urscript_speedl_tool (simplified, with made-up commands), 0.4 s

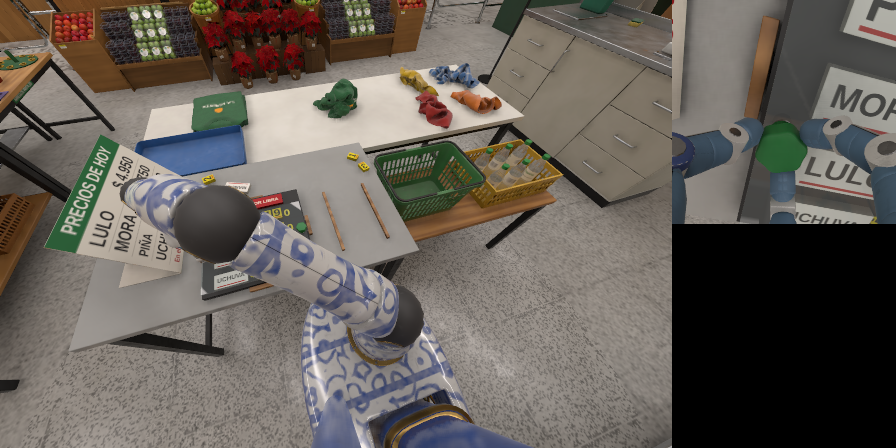R -401 611 305, 0 100 -2, 100 0 2, 29, tips 0 -24 146, 18 10 146, -20 10 146. Base. Camera 669, 0 84 55, 100 0 0

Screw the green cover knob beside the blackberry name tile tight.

speedl(in_tool([0.001, 0.000, 0.001, 0.00, -0.01, -1.75]), a=5)
rq_move(182)
set_thumb([0.000, -0.017, 0.001])
set_index([0.016, 0.008, 0.001])
set_middle([-0.013, 0.009, 0.000])
set_base([0.000, 0.000, 0.000])
